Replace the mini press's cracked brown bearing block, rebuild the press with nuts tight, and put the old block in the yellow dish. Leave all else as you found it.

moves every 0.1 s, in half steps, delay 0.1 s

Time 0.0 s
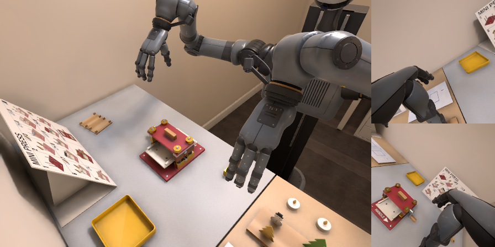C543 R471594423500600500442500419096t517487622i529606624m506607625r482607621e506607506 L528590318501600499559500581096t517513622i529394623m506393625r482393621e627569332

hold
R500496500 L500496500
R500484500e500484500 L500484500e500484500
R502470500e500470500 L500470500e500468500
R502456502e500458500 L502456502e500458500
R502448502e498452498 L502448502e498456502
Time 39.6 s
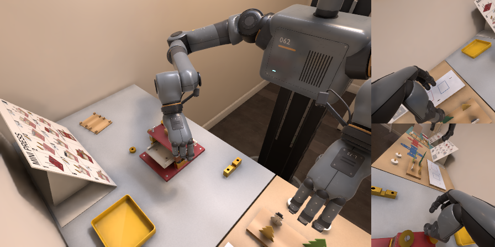C543 R491633363500600500526500403016t523526623i526573624m506544574r487540567e489592474 L555599300500600500571500571058t517490624i527416625m506416624r484415621e661552314

R459502496t495490501
R462502477t494493501
R482502462t493499500
R504500461t494503500
R526498470t496505499 L504500497
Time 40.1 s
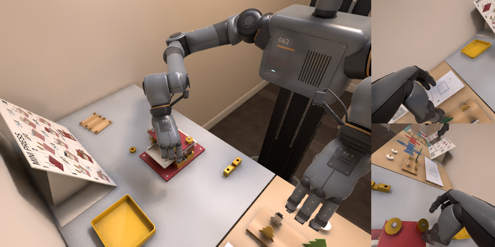C543 R484633358500600501526501403030t515512624i526573624m506544574r487540567e488593468 L554599300500600500571500570058t517490624i527416625m506416624r484415621e661552314

R538498484t499507499
R541498504t502506499
R536498523t506504500
R518500538t508500501
R497502545t507495502 L501498504
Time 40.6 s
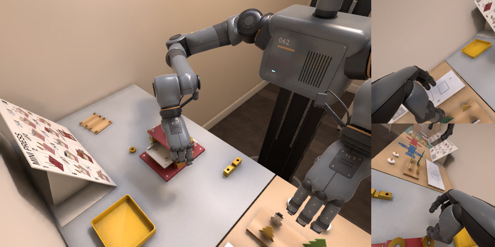C543 R493632359500600500526500404015t516527622i526573624m506544574r487540567e488593470 L555599299500600500571500571058t517490624i527416625m506416624r484415621e661552314

R475504536t503492502
R461502522t499492501
R464500516t497494500
R476498514t496498500
R491496509t497501500
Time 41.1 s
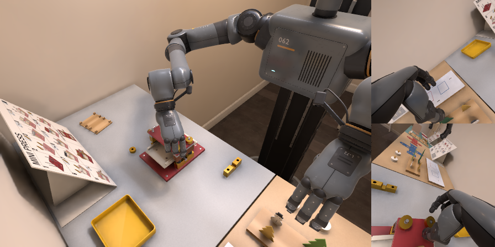C543 R485633365500600500526500403025t518517624i526573624m506544574r487540567e489591476 L554599300500600500571500570058t517490624i527416625m506416624r484415621e661552314

hold
Rt499502500
R500500500t500502500 L500500500
Rt500504500i500499501
R502502498t500506500i499496501
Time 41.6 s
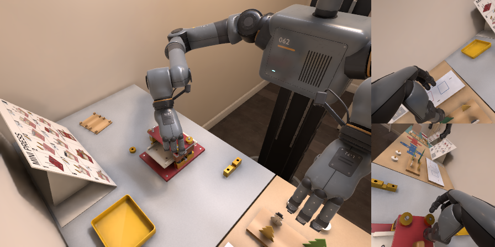C543 R485632366500600500526500403022t517520624i526573625m506544574r487540567e489590476 L554599300500600500571500570058t517490624i527416625m506416624r484415621e661552314

R502502498t500506499
Rt500506500i499493500
Rt500505500i499493500
Rt500504500i499493499
Rt500499500i499493500
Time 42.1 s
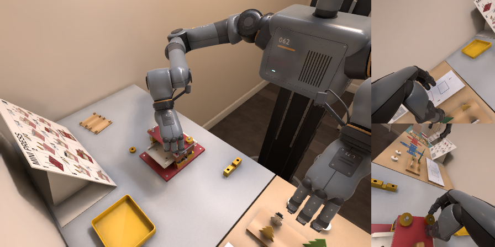C543 R486632366500600500526500403011t516527624i525564625m506544574r487540567e489591476 L554599300500600500571500571058t517490624i527416625m506416624r484415621e661552314

Rt501503499i500496499 L500500500
Rt501508498i499493498m500500498r500500498
Ri500495498m500500497r500500497
Rm500500497r500500497
R500498500t501507499m500500497r500500497
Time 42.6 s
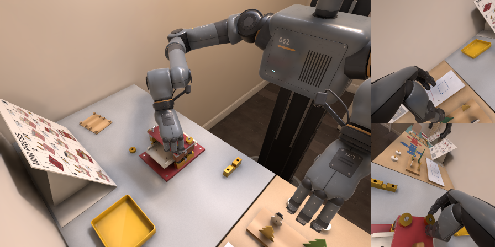C543 R486633365500600500526500403010t516527623i525563625m506544572r487540564e489591476 L554599300500600500571500571058t517490624i527416625m506416624r484415621e661552314

R500490500i499494498m500500497r500500497
R500468500
R498452498500502500500m500500497r500501498
R490464485500506500500e492484487
R481490468500514500500
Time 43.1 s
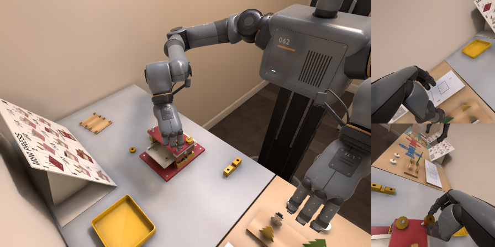C543 R485625364500600500524500403010t516527624i525563625m506544567r487541560e488588475 L554599300500600500571500571058t517490624i527416625m506416624r484415621e661552314

R470524448500522500500m500500499r500501499
R462550435500528500500
R459564429500532500500i500493498r500500499
R461570431498532502500m500500499r500500499
R464574435498532502500r500500499
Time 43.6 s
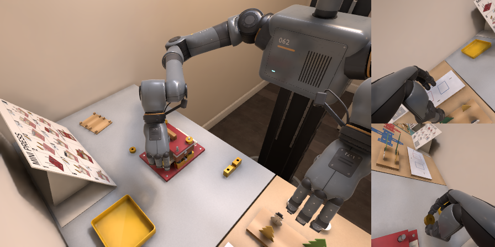C543 R475638348501600501498501400010t516527624i525563625m506544566r487542559e488596459 L554599300500600500571500571058t517490624i527416625m506416624r484415621e661552314

R465576441498532502500
R473572452498530502500
R481566464498524502500
R489552481498514502500
R497538496
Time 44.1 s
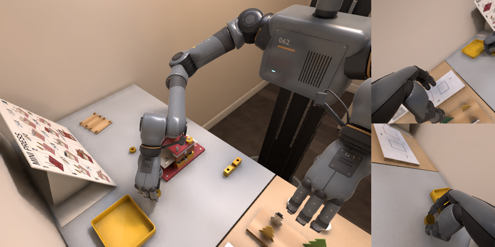C543 R468656336500600501475501403010t516527624i525563625m506544566r487542558e493604447 L554599300500600500571500571058t517490624i527416625m506416624r484415621e661552314

R500520502
hold
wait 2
Rt501504499i500496499
R500502502t500501500i500501500
Rt500499500
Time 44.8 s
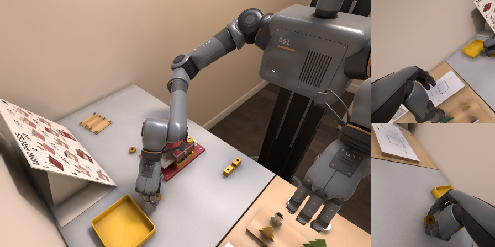C543 R468658336500600500475500403010t516527624i525563625m506544566r487542558e493606447 L555599300500600500571500571058t517490624i527416625m506416624r484415621e661552314

R500496500t500498500i500502500
R500480500t500498500i500502500
R500458502500502500500t500497500i500503500
R508440511500510500500t501493500i501509500m500500503r500499503e486478516
R516430524500520500500t501490500i501512500m500500506r500499505
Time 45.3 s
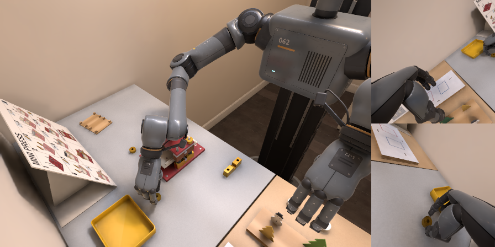C543 R468652337500600500473500404015t516524624i525566625m506544566r487542559e492603449 L554599300500600500571500571058t517490624i527416625m506416624r484415621e661552314

R526422539500530498500t501493500m500500506r500499505
R534418550500534498500m500500505r500499505
R539420561500536500500i500501500m500500503
R545430568500536500500m500500502
R550444575500536500500r500500501
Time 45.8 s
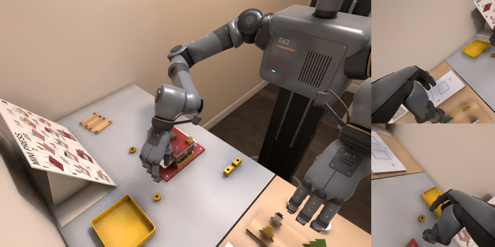C543 R477631349500600500447499415029t517516624i526577625m506544574r487540566e490600461 L554599300500600500571500571058t517490624i527416625m506416624r484415621e661552314

R555458583502536498500m500500501e501490550
R558476588502536498500e506492552
R557492586502534500500e510502551
R549506573502530500500e510506541
R537512555502524498500
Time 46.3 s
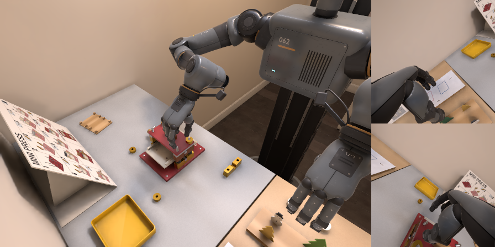C543 R492624372499600499423499437029t517515624i526577625m506544575r487540567e492599475 L554599300500600500571500570058t517490624i527416625m506416624r484415621e661552314

R521510529502512498500
hold
hold
R500500500
R500504502t500503500i500497500
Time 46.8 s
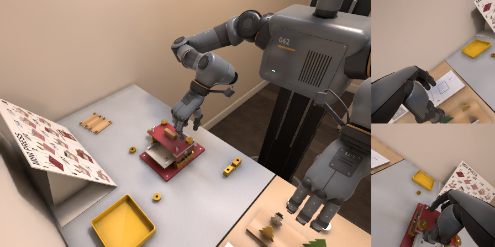C543 R495625377500600500418500443029t517515624i526577625m506544575r487540567e492600477 L554599300500600500571500571058t517490624i527416625m506416624r484415621e661552314

R500518502t500505500i499495500
R502534502t500505500i499494500
R502540500t500505500i499494500
R500534500t500505500i499494500
R500520500t500505500i499494500
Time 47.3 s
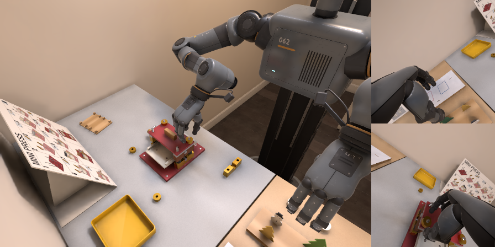C543 R496632377500600500418500443019t517521624i526570625m506544575r487540567e494602479 L554599300500600500571500571058t517490624i527416625m506416624r484415621e661552314

Rt500505500i499494500
Rt500505500i499494500
Rt500505500i500498500
Rt500506498i499492497
Rt502518494i499480492m500500498r500500498
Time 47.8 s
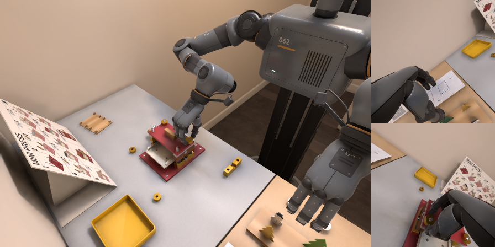C543 R496634377500600500418500443011t517527624i525565626m506544575r487540567e494602479 L554599300500600500571500571058t517490624i527416625m506416624r484415621e661552314

Rt503528489i497470486m500500497r500500497
Rt504531488i497468485m500500497r500500497
Rm500500497r500500497
R500500502500496500500t507530489m500500497r500500497
R498500502500474500500m500500497r500500497
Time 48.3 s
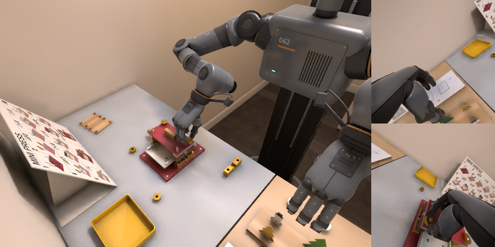C543 R496634377500600500419500442008t514529623i525562625m506544570r487540562e494602479 L554599300500600500571500571058t517490624i527416625m506416624r484415621e661552314

R498500500500452500500t508530488m500500497r500500497
R498500500500440500500
R498500500500438500500m500500497r500501497
R498500498500438500500
R500500498500436500500i498469484m500500497
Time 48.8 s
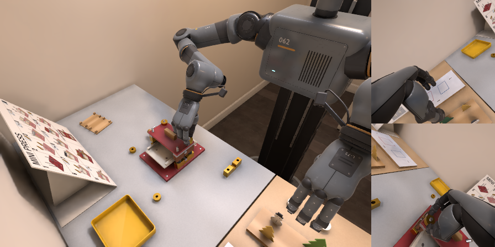C543 R495634376500600500458500409008t515529623i525562625m506544566r487541558e494593489 L554599300500600500571500571058t517490624i527416625m506416624r484415621e661552314

R500500498500436500500m500501498r500501499
R498500498500438500500
R498500498500438500500
R500502498502438502500
R500502498502438502500
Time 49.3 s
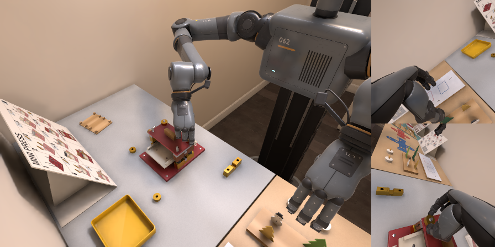C543 R496633376500600500515500401008t515529623i525562625m506545564r487542557e492585489 L555599300500600500571500571058t517490624i527416625m506416624r484415621e661552314

R500502498500442500500
R498502498500464498500 L498500500
R498502500500486500500
hold
hold
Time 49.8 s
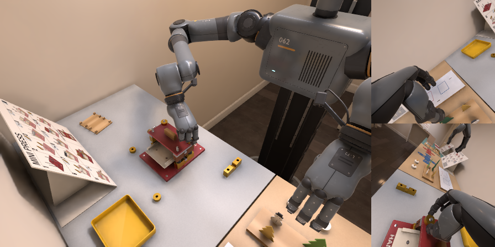C543 R496633376500600499542500409008t515529623i525562625m506545564r487542557e491585485 L554599300500600500571500571058t517490624i527416625m506416624r484415621e661552314

Rt506523492i498476490r500501500
Rt502508498i499492497r500501500
Rt500499500i500501500r500499500
Rt500499500i500501500r500499500
Rt500499500i500501500
R500502500t500498500i500501500
Rt500495500i500505500m500500502r500500502
Rt501490500i501509499m500499505r500499505
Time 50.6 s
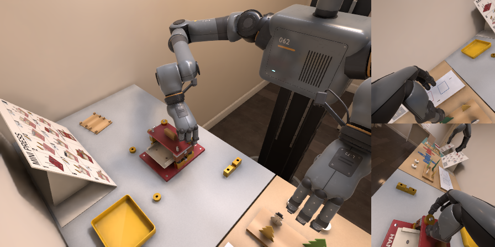C543 R496633376500600500542500409013t515526623i525566625m506545564r487542557e491585485 L554599300500600500571500571058t517490624i527416625m506416624r484415621e661552314

Rt502490500m500500506r500499505
Rt502492500i501504500m500500506r500499506
Rt501495501m500500506r500499505
R500500500t501497501
Ri500499500r500500502
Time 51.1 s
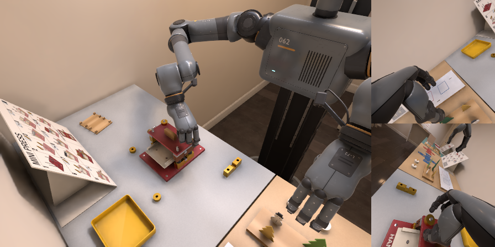C543 R496633375500600500542500409027t517516624i526574625m506544574r487540566e491585485 L554599300500600500571500571058t517490624i527416625m506416624r484415621e661552314

Rt501500500m500500501
Rt500501500
hold
R505502495t500502500
R510502488t500503500
R500502476
R491502465t500504500
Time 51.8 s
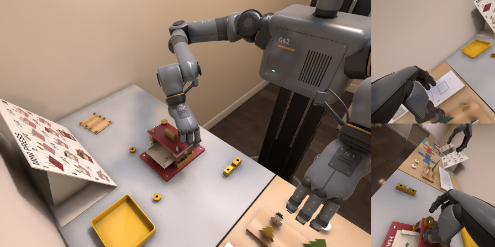C543 R497633373499600500542500409025t517517624i526573625m506544574r487540566e490586483 L554599300500600500571500570058t517490624i527416625m506416624r484415621e661552314

R496502460t500504500
R510502462
R528500472t500509499 L502500498
R541500488500500498500t502510499
R542500508t505510499 L504500499
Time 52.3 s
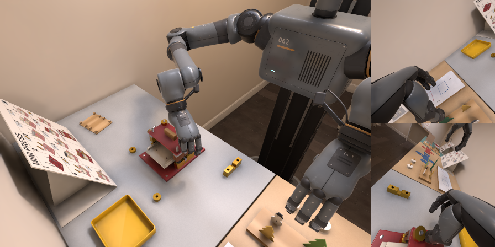C543 R499633366500600500542501409022t512520623i526573625m506544574r487540566e488590475 L554599300500600500571500571058t517490624i527416625m506416624r484415621e661552314

R532500528
R510500541t505500501 L501498504
R488500540t503497501
R470502527t501494501
R459502508t498491501
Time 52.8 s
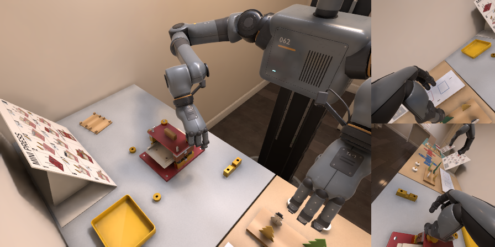C543 R502633374500600500542500409015t522528623i526573625m506544574r487540566e490587483 L555599300500600500571500571058t517490624i527416625m506416624r484415621e661552314

R460502488t495491501
R465500471t493491501
R486500460t492498500
R508500458t494503499
R528500470t495507499 L504500497
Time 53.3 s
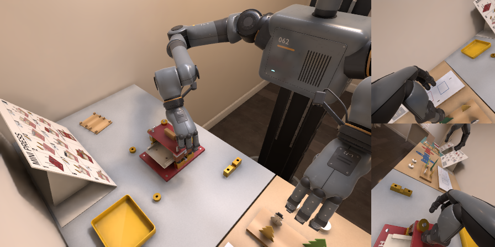C543 R496633368500600501542501409032t516511624i526573625m506544574r487540566e489589477 L554599300500600500571500570058t517490624i527416625m506416624r484415621e661552314

R540500486t498510499
R540498508t502510500
R534498527t507508500
R514500540t508502501
R492502542t508496502 L499498504
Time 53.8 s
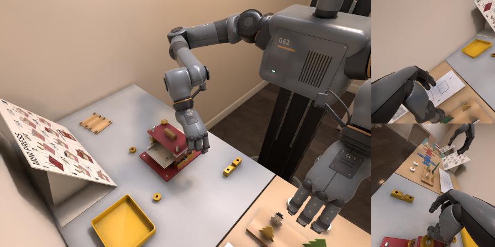C543 R504633370500600500542500409013t515529622i526573625m506544574r487540566e489589480 L555599299500600500571500571058t517490624i527416625m506416624r484415621e661552314

R470504531t505492502
R457504512t502488502
R456504490t497486502e494494489
R463502471t494488501 L498502498
R484500460t494495500
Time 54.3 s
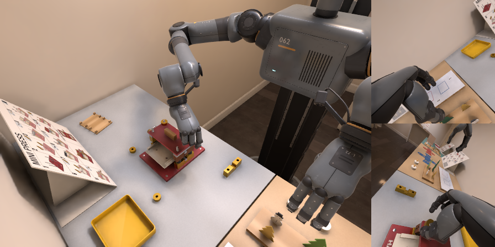C543 R496633372500600500541500409029t522513624i526573625m506544574r487540566e489587481 L554599300500600500571500570058t517490624i527416625m506416624r484415621e661552314

R508500458t493501499
R528500470t494506499
R540498486t496510499 L504500499
R542498508t501512500
R534498525t506511500
